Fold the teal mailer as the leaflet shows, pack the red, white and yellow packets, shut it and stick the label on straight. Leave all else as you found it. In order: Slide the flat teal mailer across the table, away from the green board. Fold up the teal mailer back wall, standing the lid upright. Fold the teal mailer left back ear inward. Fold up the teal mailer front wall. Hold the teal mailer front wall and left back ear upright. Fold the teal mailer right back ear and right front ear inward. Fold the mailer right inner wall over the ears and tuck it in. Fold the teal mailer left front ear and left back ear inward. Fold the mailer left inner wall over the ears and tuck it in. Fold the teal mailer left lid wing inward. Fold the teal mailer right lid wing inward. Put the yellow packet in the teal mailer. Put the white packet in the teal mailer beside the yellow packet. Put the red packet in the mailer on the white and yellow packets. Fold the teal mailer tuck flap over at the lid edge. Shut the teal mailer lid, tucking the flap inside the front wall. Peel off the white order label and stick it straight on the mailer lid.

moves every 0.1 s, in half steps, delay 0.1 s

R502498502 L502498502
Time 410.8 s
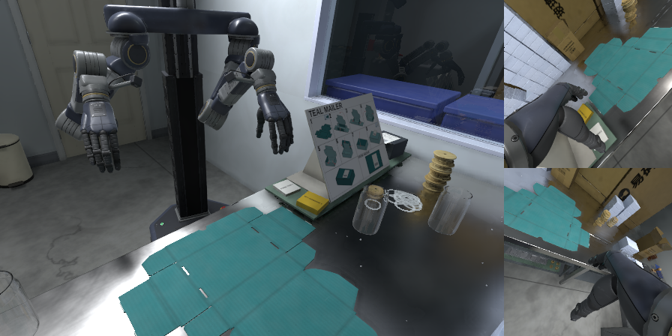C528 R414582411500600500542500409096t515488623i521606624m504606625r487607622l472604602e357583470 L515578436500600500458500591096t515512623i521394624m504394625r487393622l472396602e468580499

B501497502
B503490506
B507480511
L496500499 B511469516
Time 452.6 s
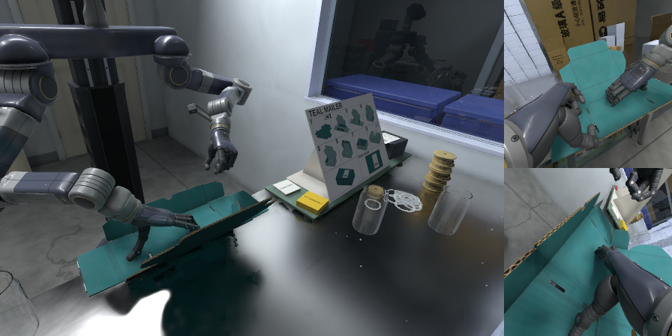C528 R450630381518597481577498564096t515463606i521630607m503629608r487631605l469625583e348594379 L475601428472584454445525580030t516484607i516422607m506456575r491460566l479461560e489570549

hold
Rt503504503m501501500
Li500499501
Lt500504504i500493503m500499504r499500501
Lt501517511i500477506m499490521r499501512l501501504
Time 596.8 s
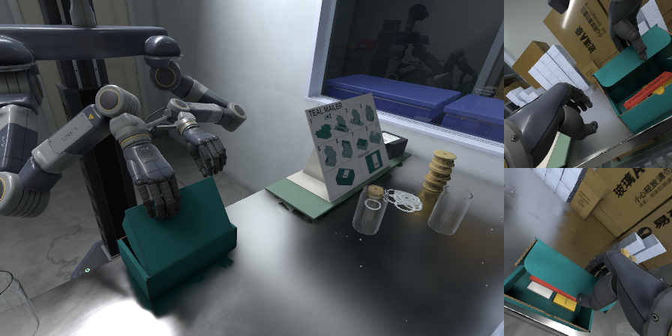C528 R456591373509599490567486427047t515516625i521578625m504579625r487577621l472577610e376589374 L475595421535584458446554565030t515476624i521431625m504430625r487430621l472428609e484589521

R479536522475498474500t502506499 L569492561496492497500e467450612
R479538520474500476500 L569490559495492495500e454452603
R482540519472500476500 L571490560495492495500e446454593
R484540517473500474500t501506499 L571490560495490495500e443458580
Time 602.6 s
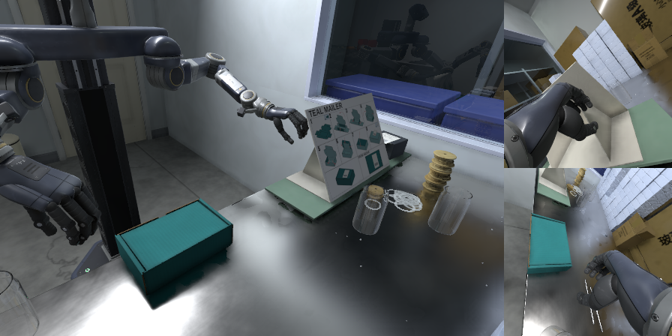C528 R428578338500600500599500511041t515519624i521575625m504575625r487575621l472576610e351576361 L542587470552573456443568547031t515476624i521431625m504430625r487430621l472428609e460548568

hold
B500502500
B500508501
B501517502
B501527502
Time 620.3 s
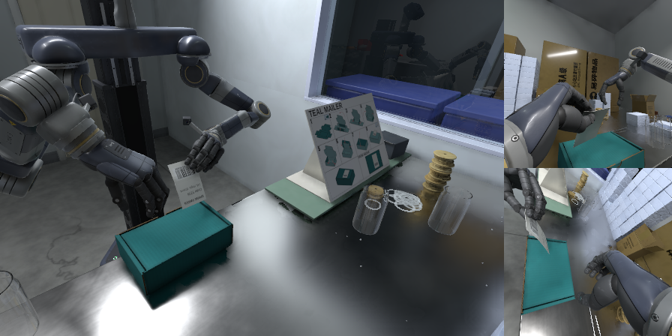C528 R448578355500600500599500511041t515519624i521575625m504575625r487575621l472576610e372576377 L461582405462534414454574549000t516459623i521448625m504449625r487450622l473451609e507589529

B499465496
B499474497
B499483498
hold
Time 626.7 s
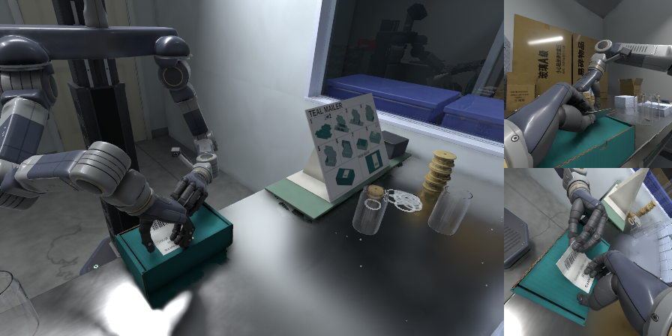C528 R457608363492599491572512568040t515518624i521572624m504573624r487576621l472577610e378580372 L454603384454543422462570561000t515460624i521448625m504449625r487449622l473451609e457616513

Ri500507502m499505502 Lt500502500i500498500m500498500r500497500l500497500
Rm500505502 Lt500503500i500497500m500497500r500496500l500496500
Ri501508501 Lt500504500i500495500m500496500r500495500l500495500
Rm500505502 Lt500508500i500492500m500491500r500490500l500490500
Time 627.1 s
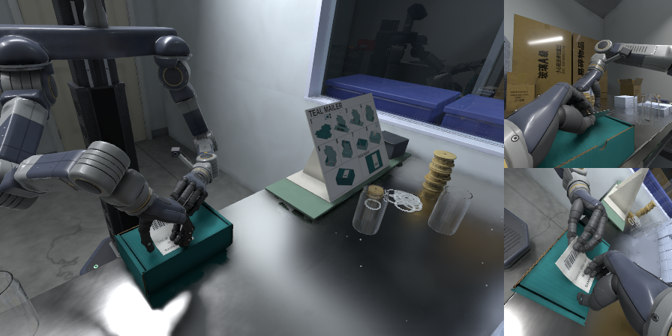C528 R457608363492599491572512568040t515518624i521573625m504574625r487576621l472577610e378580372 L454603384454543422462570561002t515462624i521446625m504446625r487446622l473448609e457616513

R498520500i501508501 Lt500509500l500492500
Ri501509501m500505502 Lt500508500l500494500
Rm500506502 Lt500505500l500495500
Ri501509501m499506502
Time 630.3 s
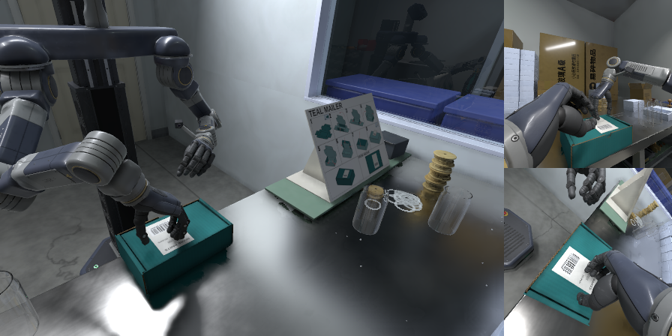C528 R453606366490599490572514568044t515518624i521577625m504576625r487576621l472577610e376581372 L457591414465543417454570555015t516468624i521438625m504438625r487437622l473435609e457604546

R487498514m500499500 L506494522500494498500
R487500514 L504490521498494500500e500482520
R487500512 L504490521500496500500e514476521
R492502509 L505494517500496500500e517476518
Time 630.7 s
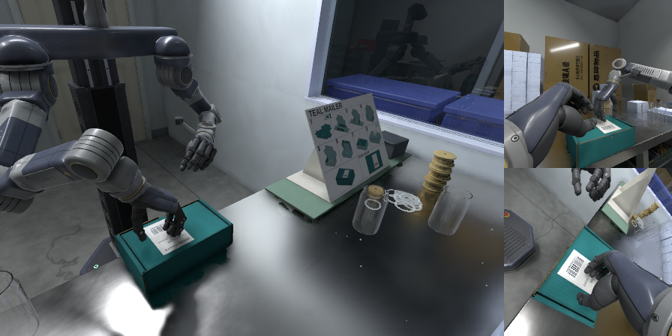C528 R451606369490599490572514568042t515518624i521575625m504575625r487576621l472577610e374583372 L458590419468542415452570553015t516468624i521438625m504438625r487437622l473435609e456600552

R497506504 L503496513e512482513
R498506502 L502498513500496500500e510482512
R498506502 L502496513e510484512
R500508502 L502496511500498500500e510484510
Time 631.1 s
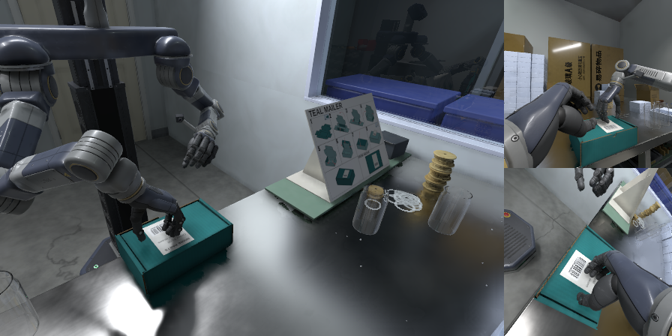C528 R450607370490599490572514568042t515518624i521575625m504575625r487576621l472577610e373585373 L459589422470543415451570552015t516468624i521438625m504438625r487437622l473435609e459595555

R500508502 L502496513500496500500e512480511
R498510502 L501494515e513476515
R498512500 L504494519500496498500e515470517
R498516500i500501500 L505496515500494498500e513474515
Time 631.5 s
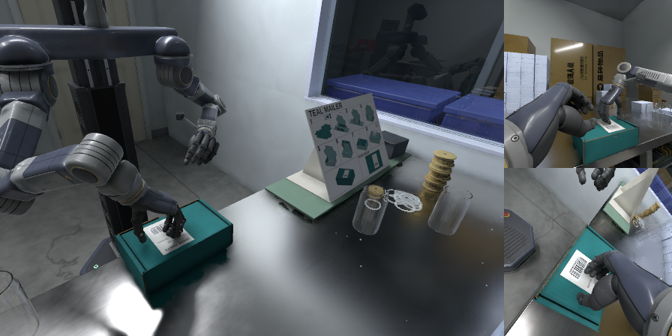C528 R450608370491599490572513568041t515518624i521574625m504574625r487576621l472577610e372585373 L460588425472543414450570551015t516468624i521438625m504438625r487437622l473435609e461591558

L503498507e507488506
R496510497m500503501 Le502498500
R494494499i500503501
R486482507i500503501
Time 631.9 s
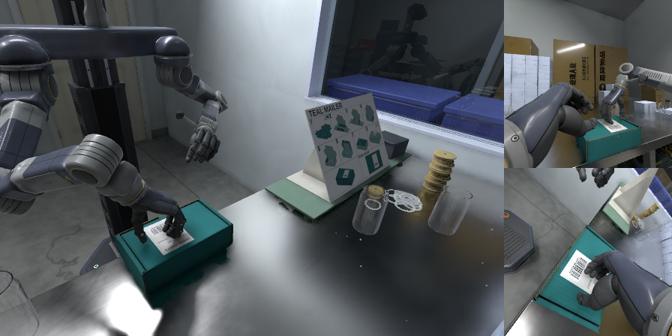C528 R450608370491599491572513568041t515518624i521574625m504574625r487576621l472577610e372586373 L461588426474543413449570550015t516468624i521438625m504438625r487437622l473435609e463587561

R467484532
R456496546i500499500
R471508531i500499500m500499500
R492516509
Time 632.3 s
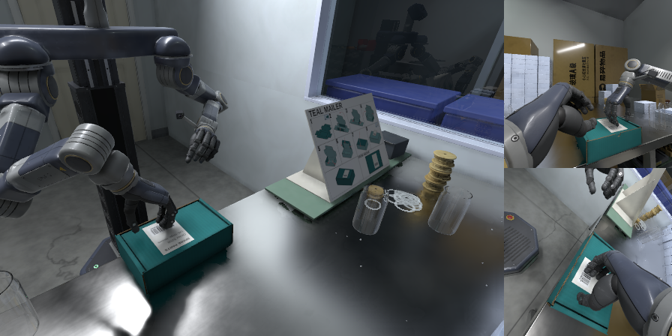C528 R444607376490599490572514568043t515518624i521576626m504576626r487576621l472577610e368589374 L461587426474543413449570550015t516468624i521438625m504438625r487437622l473435609e463587561

R500518500
R500516500
hold
Rm500502500
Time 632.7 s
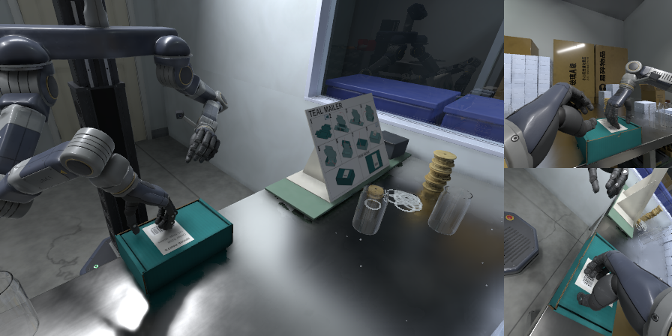C528 R444609377491599490572513568040t515518624i521573625m504573625r487576621l472577610e367591376 L461587426474543413449570550015t516468624i521438625m504438625r487437622l473435609e463587561

Ri500503500
Rm500503501
Ri500503501m500503501
Ri500504501m500504501
L498498500
Ri500504501m500504501 L496498499
R496512499m500504502
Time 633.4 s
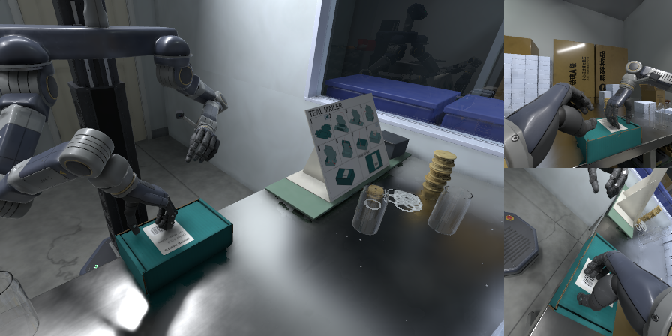C528 R444609377491599491572513568041t515518624i521574625m504574624r487576621l472577610e367591376 L461587426474543413449570550015t516468624i521438625m504438625r487437622l473435609e463587560

Ri500504501
hold
Rt500498500i500507501m500506502r500502500l500503500 Lt499502500i500497500m500498500r501498499l500498500
R498494500t500490500i499517501m501517501r500510500l500511500 Lt499511500i500489500m500490500r501491499l500491500
R496468499t500487500i499522500m501520501r500513500l501510500e507478485 Lt500519500i500481500m500483500r501488500l500485500
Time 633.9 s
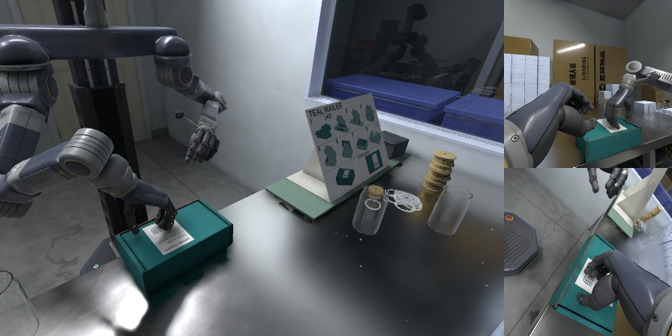C528 R444609377491599491572513568041t515518624i521574625m504575625r487576621l472578610e367591376 L460587426474543413449570550016t515469624i521438625m504437625r487437622l473435609e462588560

R486454497500508500500i500515499m501517499e495480485 Lt500523500i500477500m500478500r500482501l499479500
R467454493501518494500i501501499m500502499l501503499 Lm500484500r500486501l500485500
R449464488502526492500i501495500m499496500l500503499e449504498 Lm500491500r499487500
R442470486504530493500i500495500m499494500e435504499 Ll500497499
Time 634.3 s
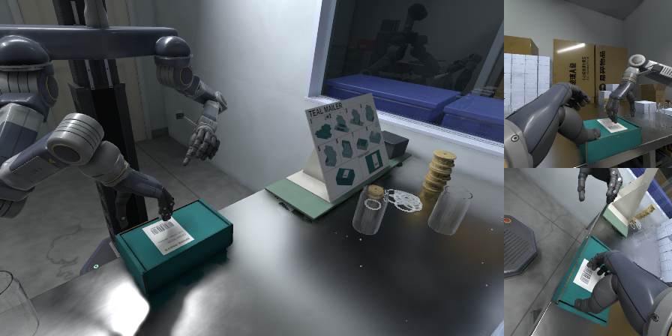C528 R441601376492599492576512563074t515506624i521594625m505594625r487589621l473589609e365589374 L461587426474543413449570550063t515492624i521414626m504415625r488418622l472412610e462588560

R442474486504532491500e437512508 Lr500496499
R442474486504532491500e446518515
R442474486504532491500e442510515
R442474486504532491500e434504513
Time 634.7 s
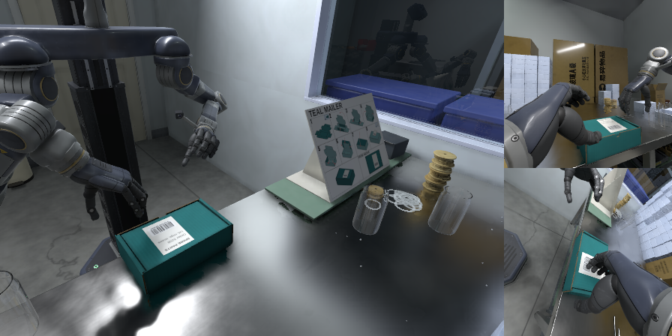C528 R428595372497600496590504543069t515505624i521589625m504589625r487589621l473591609e351591375 L460587426474543414449570550068t515495624i521411625m504412625r488411621l472409609e462588561

R440474486504532491500e443508519
R440474486506532491500e454512523
R441474488506532491500e448506524
R443474488504532491500e442498523
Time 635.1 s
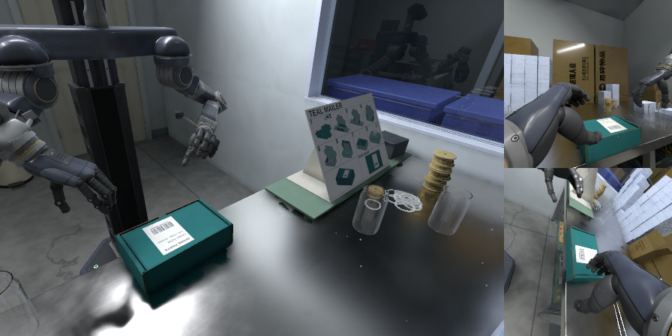C528 R415589369504600499598496519069t515505624i521589625m504589625r487589621l473591609e338593379 L460587426474543414449570550068t515495624i521411625m504412625r488411621l472409609e462588560

R459482492501522494500
R482492496
R498498500500502500500
hold
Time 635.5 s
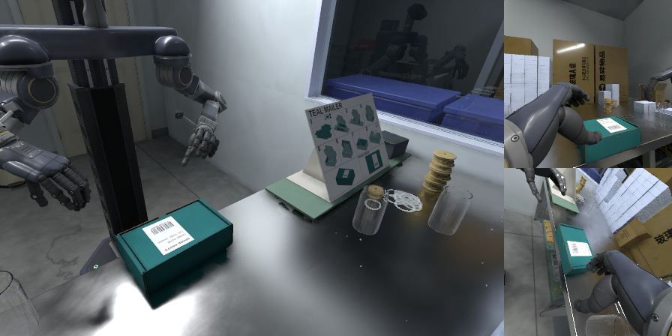C528 R407585367509600500600491503069t515505624i521589625m504589625r487589621l473591609e330594383 L460587426474543414449570550068t515495624i521411625m504412625r488411621l472409609e462588560

hold
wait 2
R499498504
L499500504
R500498502
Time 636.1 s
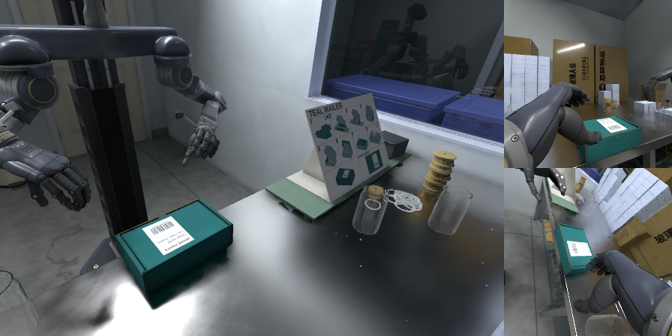C528 R407585367509600500600491503069t515505624i521589625m504589625r487589621l473591609e330594383 L460587426474543413449570550068t515495624i521411625m504412625r488411621l472409609e462588560

hold
hold
hold
hold
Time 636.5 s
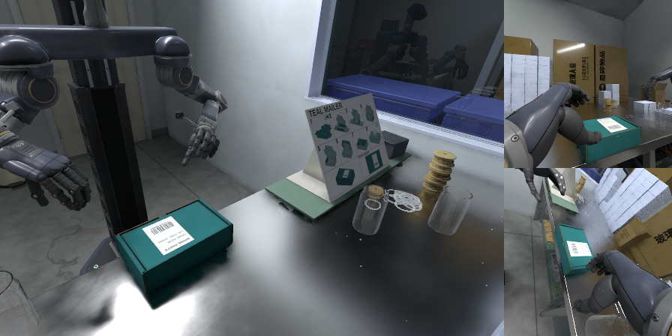C528 R407585367509600500600491503069t515505624i521589625m504589625r487589621l473591609e330593383 L460587426474543414449570550068t515495624i521411625m504412625r488411621l472409609e462587561

hold
hold
hold
hold
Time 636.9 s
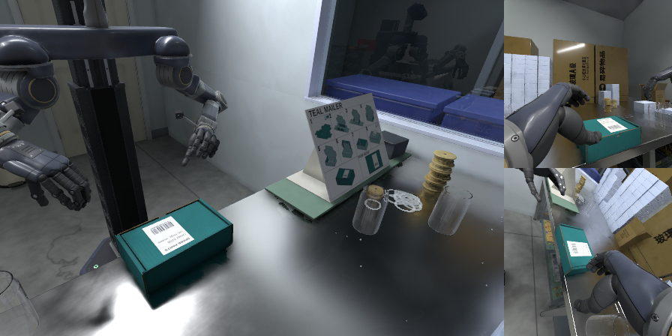C528 R407585367509600500600491503069t515505624i521589625m504589625r487589621l473591609e330593383 L460587426474543414449570550068t515495624i521411625m504412625r488411621l472409609e462587561

done
